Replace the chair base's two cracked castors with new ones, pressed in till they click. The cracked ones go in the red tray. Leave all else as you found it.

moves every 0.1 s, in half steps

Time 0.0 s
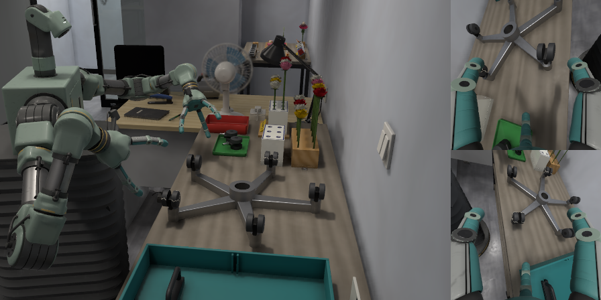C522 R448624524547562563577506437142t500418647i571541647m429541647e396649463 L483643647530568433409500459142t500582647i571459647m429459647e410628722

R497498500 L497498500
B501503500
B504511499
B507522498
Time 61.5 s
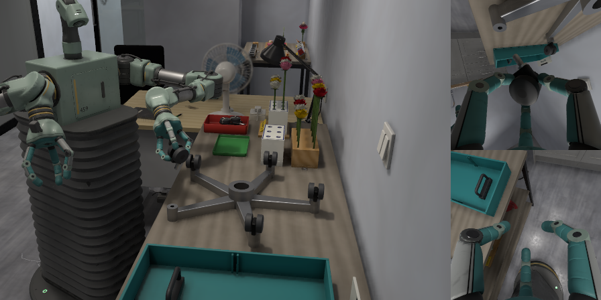C522 R396628508527582450412542521060t500462647i533519647m467519646e313594527 L466638569535542417586520546044t500531646i525485645m474485647e487612675

L461574415501510452500
L466582432503508453500
L475582453503506459500t499477491i476516489m532519479
L483572473501504467500
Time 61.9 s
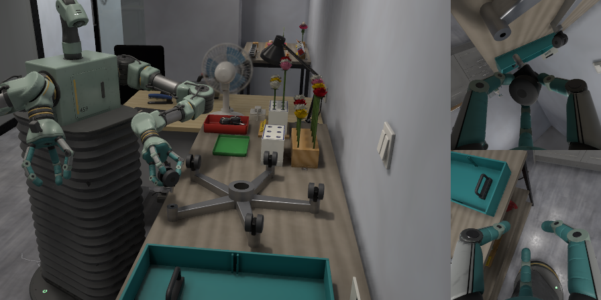C522 R396628508527582450412542521060t500462647i533519647m467519646e313594527 L460651556541534415591495542044t500531646i525485645m474485647e480621660

L492550488501504477500
L497526497
Lt499477491i476515488m533520478
L500500503
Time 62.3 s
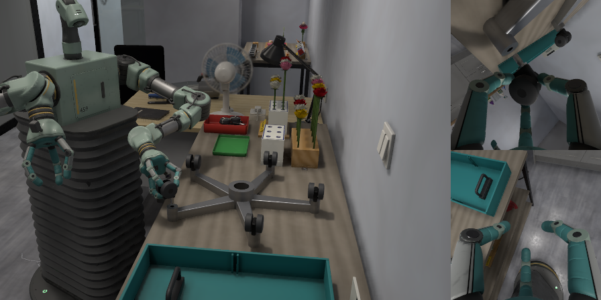C522 R397628508527582450412542521060t500462647i533519647m467519646e313594527 L459657554543530415590485540044t500531646i526485646m475485647e477626658

hold
hold
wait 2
L500496506
hold
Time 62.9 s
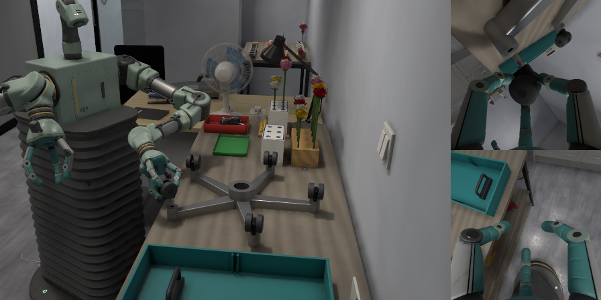C522 R397628508527582450412542521060t500462647i533519647m467519646e313594527 L459658554543530415590485540044t500531646i526485646m475484647e477626658

hold
hold
L500502506502498501500
L500506506500498503500
L500512506500500503500t499477491i476514489m532520478
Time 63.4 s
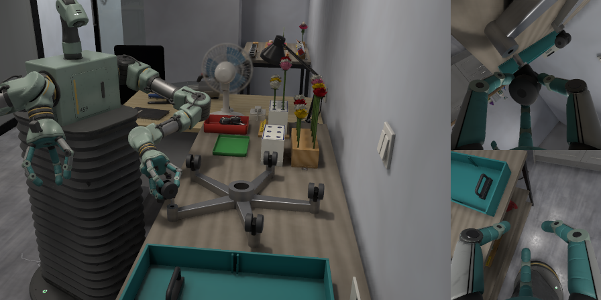C522 R397628508527582450412542521060t500462647i533519647m467519646e313594527 L460658555543531415590486541044t500531646i526485646m475484647e477627659

L499514504
L500516503
L500514503
L500510503
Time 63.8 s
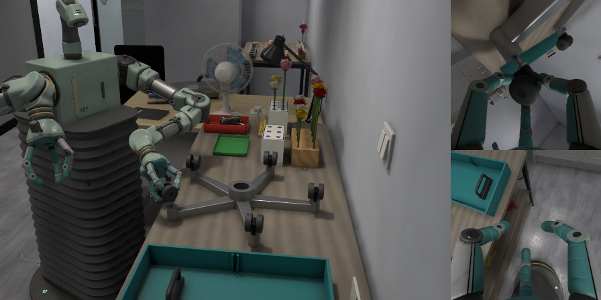C522 R396628508527582450412542521060t500462647i533519647m467519646e313594527 L459661555542531415591487540044t500531646i525484646m474485647e477628659

hold
hold
hold
L499506504t499473488i473518485m539523470
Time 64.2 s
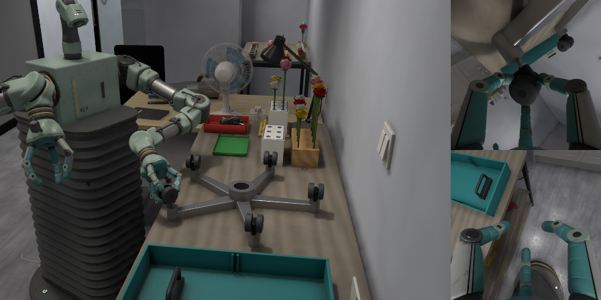C522 R396628508527582450412542521060t500462647i533519647m467519646e313594527 L460662555542531415591487540044t500531646i525484646m474485647e477629659

L499518504t499467483i465522477m545526460e495506496
L499526504t499466482i464523476m546527458
L499530504t499466482
L499530504t499466482m544526461
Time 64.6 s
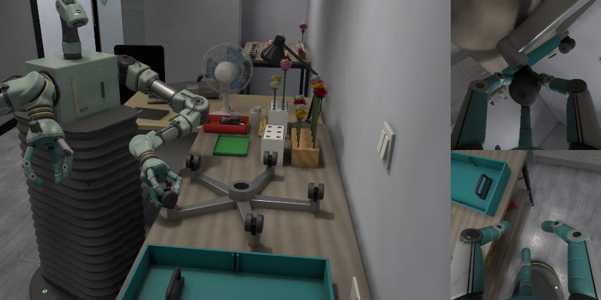C522 R396628508527582450412542521060t500462647i533519647m467519646e313594527 L459665554543530415590486540043t500530645i525485645m474484647e476631659

L500536506t499466483
L500544506t499466483
L500548506t500465482i463524472m545526465
L500548506
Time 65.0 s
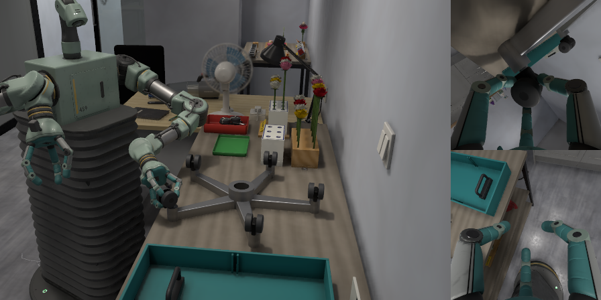C522 R396628508527582450412542521060t500462647i533519647m467519646e313594527 L459667554543528414590485540042t500530645i519486644m469486648e475633659

hold
Li469522475m550525464
hold
hold
L502518504
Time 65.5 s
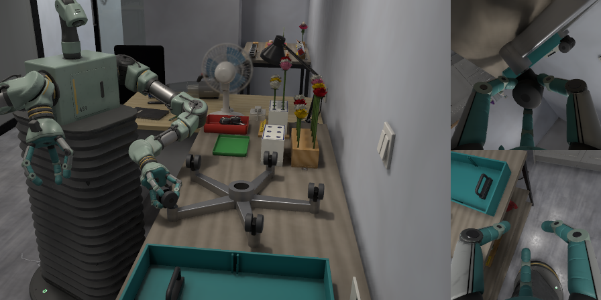C522 R396628508527582450412542521060t500462647i533519647m467519646e313594527 L459668555543526414590484540042t500530645i516486643m467486648e475634659

L502502504
L502492504e507480498
L502486504e507476495
L502486504i468523473e504482495
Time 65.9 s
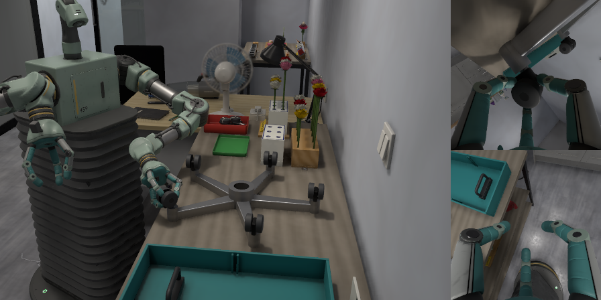C522 R397628508527582450412542521060t500462647i533519647m467519646e313594527 L459667555543529414590486540042t500529645i519485644m469485648e476632659

hold
Lt500467482i466523471m548526464
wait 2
Lt500474488i472519480m539522477
Lt500491497i489507495m515509495
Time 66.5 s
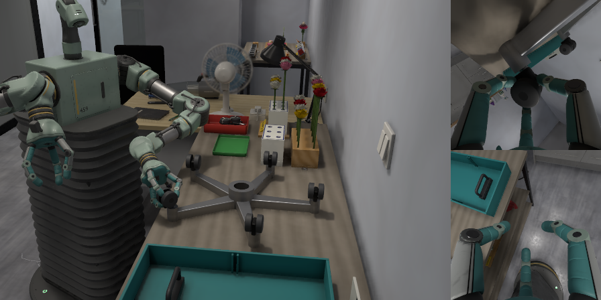C522 R397628508527582450412542521060t500462647i533519647m467519646e313594527 L459667555542530415591487540043t500529645i520485645m470484648e476632659

Lt500501500i500500501m499500500
Lt500502500i501500500m498499500
Lt500504500i501500500m496499500
Lt500504500i501500499m495498500
